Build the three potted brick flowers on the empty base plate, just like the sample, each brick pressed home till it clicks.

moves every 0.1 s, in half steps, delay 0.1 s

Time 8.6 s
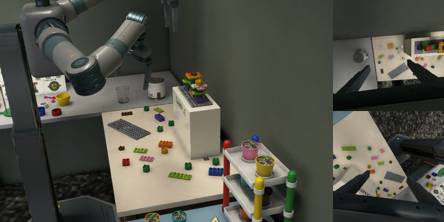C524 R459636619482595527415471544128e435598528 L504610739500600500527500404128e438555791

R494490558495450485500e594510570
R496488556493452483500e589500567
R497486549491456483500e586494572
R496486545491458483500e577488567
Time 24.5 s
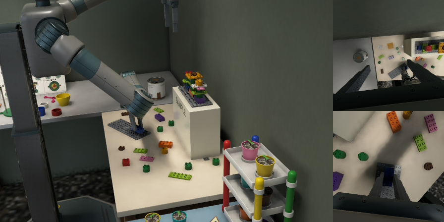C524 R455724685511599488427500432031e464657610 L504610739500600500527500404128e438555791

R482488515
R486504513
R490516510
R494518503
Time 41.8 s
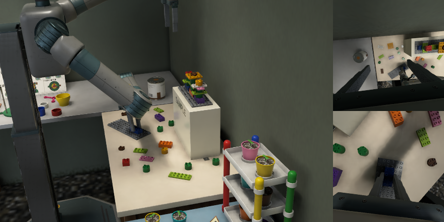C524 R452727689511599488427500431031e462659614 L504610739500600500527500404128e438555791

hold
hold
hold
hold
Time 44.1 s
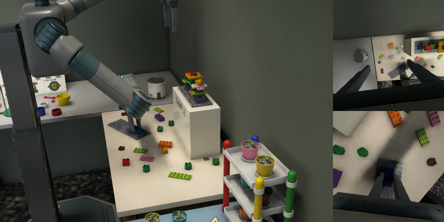C524 R452727688511599488426500433031e462659614 L503610739500600500527500404128e438555791

R498530498
R498516498
R498508498
R498504498
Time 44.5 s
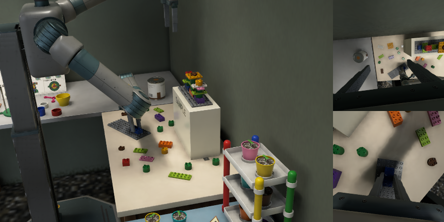C524 R452728688511599488426500433031e462660614 L504610739500600500527500404128e438556791

R498502498
hold
hold
hold
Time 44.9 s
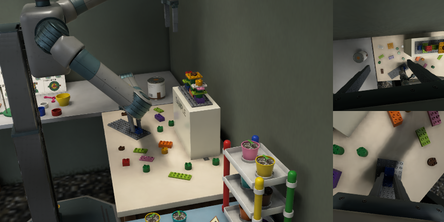C524 R452728688511599488426500433031e462660614 L504610739500600500527500404128e438555791

hold
R498496498
R500488498
R504484491
R512484486
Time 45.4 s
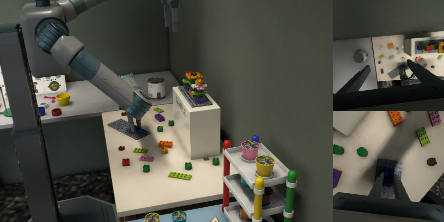C524 R452727688511599488426500433031e462660613 L504610739500600500527500404128e438555791

R510490486
R506494491
hold
hold
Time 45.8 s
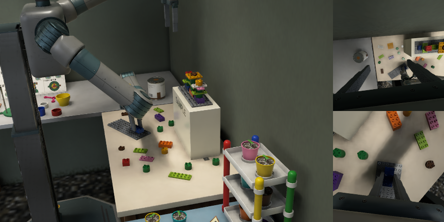C524 R454726686511599488426500433031e463658611 L504610739500600500527500404128e438555791

hold
R498506500
R500510500
R498514498
R500512500
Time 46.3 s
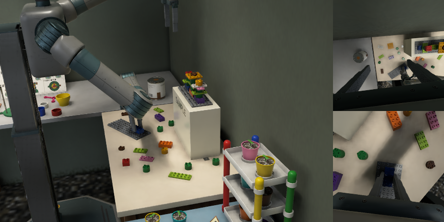C524 R454727686511599488426500433031e463658611 L504610739500600500527500404128e438555791

hold
R500504500
hold
R496502501
R498502498
hold
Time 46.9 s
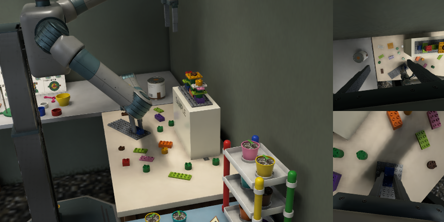C524 R454728686511599488426500433031e462659611 L504610739500600500527500404128e438555791

R498504498
R498506498
R498510498
R498516498
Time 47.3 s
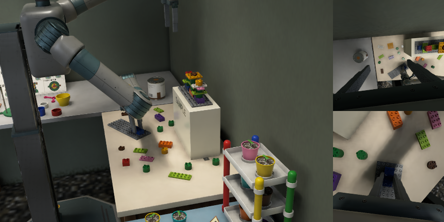C524 R454728686511599488426500432031e462659611 L504610739500600500527500404128e438555791

R498522500
R498526498
hold
hold
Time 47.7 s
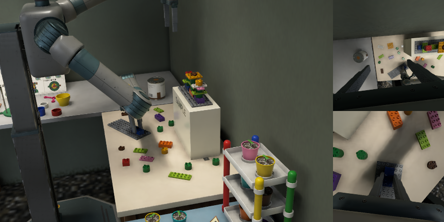C524 R454728686511599488426500432031e462659612 L503610739500600500527500404128e438555791

R498514498
R498502498
R498500498
hold
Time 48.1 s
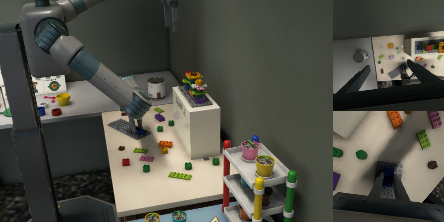C524 R454729686511599488426500432031e462659611 L504610739500600500527500404128e438555791

hold
R498500498
hold
hold
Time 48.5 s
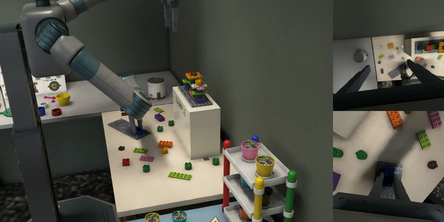C524 R454729686511599488426500433031e462659611 L504610739500600500527500404128e438555791

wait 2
R498500498500500500518
hold
R498498500
R498492500
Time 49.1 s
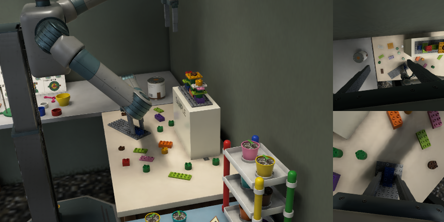C524 R454729686511599488426500433049e462659611 L504610739500600500527500404128e438555791

R498482500
R500468498
R510450488500496500500
R526436475500490500500
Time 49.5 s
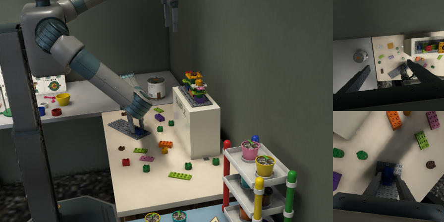C524 R454726686511599488426500433049e463659611 L504610739500600500527500404128e438555791

R552442448500480498500
R574456424498470498500
R590474404498460498500
R601486396497454496500
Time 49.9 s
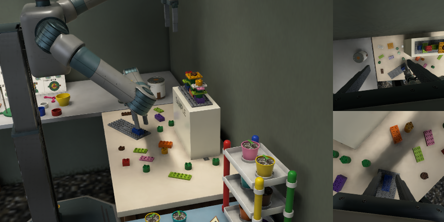C524 R462718678513599489434500425049e467652604 L504610739500600500527500404128e438555791

R604494392497452496500
R605498394497452496500
R603506396497454496500
R594514404497458496500
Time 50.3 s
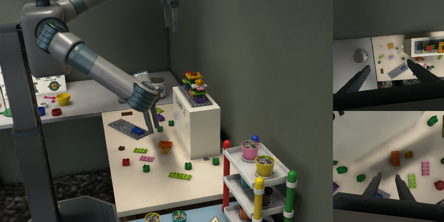C524 R479717662517598492455500410049e469640586 L504610739500600500527500404128e437555791

R574524426499468496500
R546528453499476496500
R522522476
R508514490
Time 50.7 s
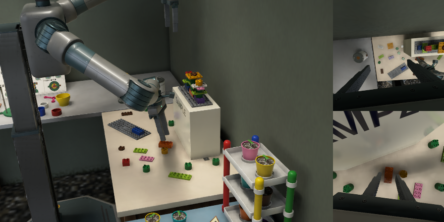C524 R490721650520598494472500404049e467633573 L504610739500600500527500404128e437555791

R502504498
hold
hold
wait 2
R496498503
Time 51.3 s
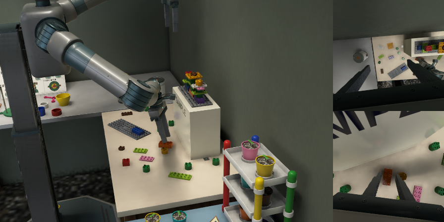C524 R491722649520598494474500404049e466633572 L504610739500600500527500404128e438555791

hold
hold
R493512505
R489526508500498500500
R489538508
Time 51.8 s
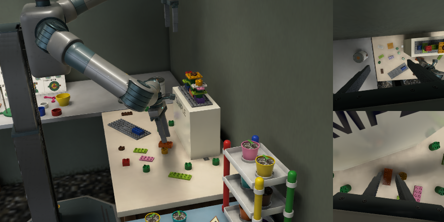C524 R491723650520598494474500404049e466633573 L504610739500600500527500404128e438555791

R493538507
R497528505
R496518503500500500492
hold
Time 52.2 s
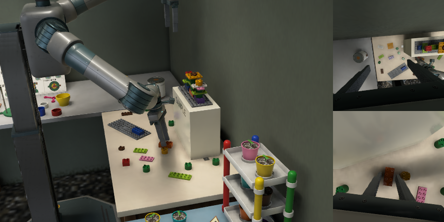C524 R490729651520598495474500403049e466637574 L504610739500600500527500404128e438555791

R498502500500500500460
R498500500500500500460e505496503
Re505496503
hold
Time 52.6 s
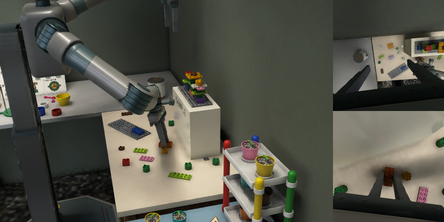C524 R490730651520598495474500403031e466637575 L504610739500600500527500404128e438555791

R498496500
R498482500
R496462501
R489428508500504500500
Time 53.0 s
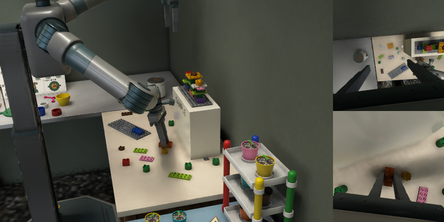C524 R490730651520598494474500403031e466636575 L504610739500600500527500404128e438555791

R479402520500510500500
R457394544500518500500
R431404567500524500500
R412422587498526500500
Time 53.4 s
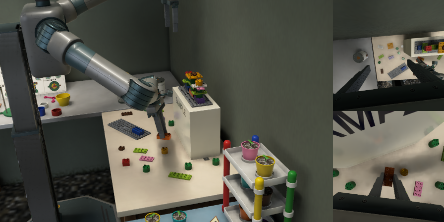C524 R487717653520598494470501405031e468632575 L504610739500600500527500404128e438555791

R399442602498530500500
R393462607498532500500
R390480609500532500500e522540646
R388500612500532500500e526520656
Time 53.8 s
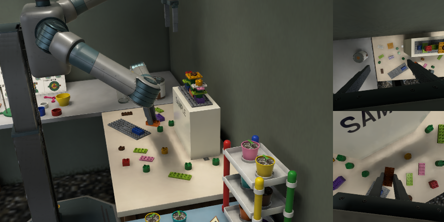C524 R473707668519598491456500410031e473637590 L504610739500600500527500404128e438555791

R390514611500532500500e530498663
R391532607500532500500e518498664
R395546604500532500500e504502658
R403564595500530500500e482526637
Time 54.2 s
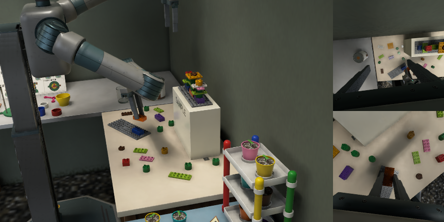C524 R456708685517598487441500419031e477640616 L504610739500600500527500404128e438555791

R415576582500528500500e465546612
R437576558502522500500e460552572
R460564536502516500500
R481540516
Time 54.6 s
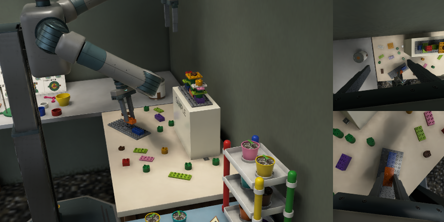C524 R443719699515598484429499429031e472645636 L504610739500600500527500404128e438555791

hold
hold
hold
R498500498
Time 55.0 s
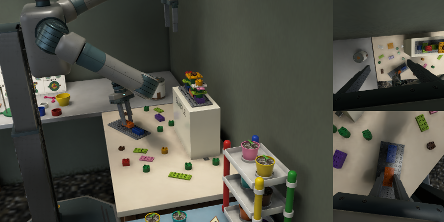C524 R441724701515598484427500432031e470648638 L504610739500600500527500404128e437555791

hold
hold
hold
R500498498
hold
R499498496
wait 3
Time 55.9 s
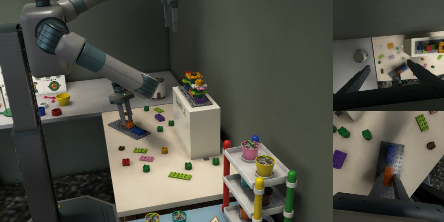C524 R441724701515598484427500432031e470649637 L504610739500600500527500404128e437555791

hold
R500508500
R500516500
R500520500
R500516500
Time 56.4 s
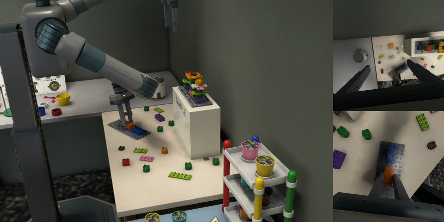C524 R441726701514598484427500432031e470649637 L504610739500600500527500404128e437555791

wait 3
R498502498
hold
hold
R498504498
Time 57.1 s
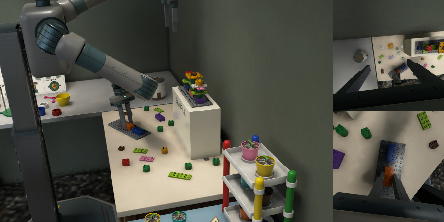C524 R441727701515598484426500432031e469650637 L504610739500600500527500404128e438555791

R498506498
R498512498
R498518498
R498524498
R498528498
hold
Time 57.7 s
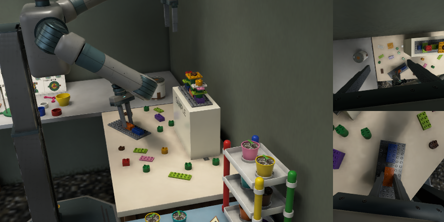C524 R441728701515598484426500432031e469650638 L503610739500600500527500404128e438555791

hold
R498514498
R498506498
R498504498
hold
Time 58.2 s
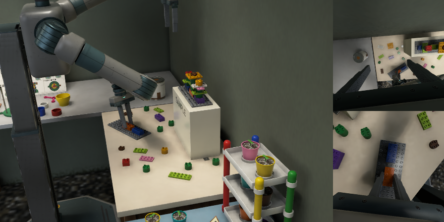C524 R441728701515597484426500432031e469650638 L504610739500600500527500404128e438556791

R498502498
hold
hold
hold
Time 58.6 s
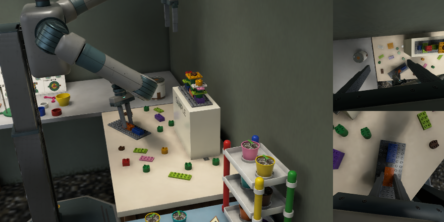C524 R441728701515597484426500432031e469650638 L504610739500600500527500404128e438555791

R498494498
R498488498
hold
R500488498
hold
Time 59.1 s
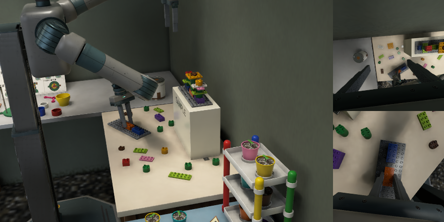C524 R441727701514598485427500432031e469650637 L504610739500600500527500404128e437555791

hold
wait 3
R498500500
R498504500
R498506500
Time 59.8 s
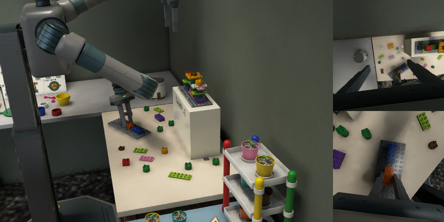C524 R441727701515598484427500432031e469649637 L504610739500600500527500404128e437555791

hold
R500502498
R498500498
R498500498
R498500498
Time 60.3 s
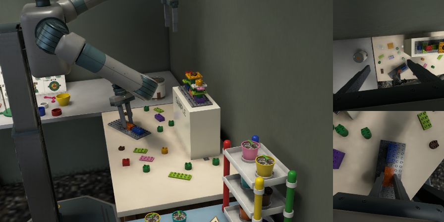C524 R441728701515598484427500432031e469650637 L504610739500600500527500404128e437555791

hold
R500500498
R498502498
R498508498
R498514498
R498518498
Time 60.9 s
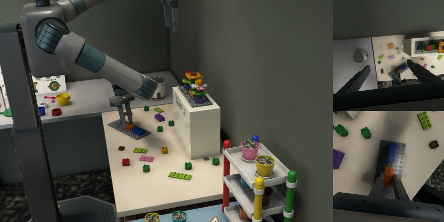C524 R441728701515598484427500432031e469650638 L504610739500600500527500404128e437555791

R498522498503500504500
hold
hold
R498514498
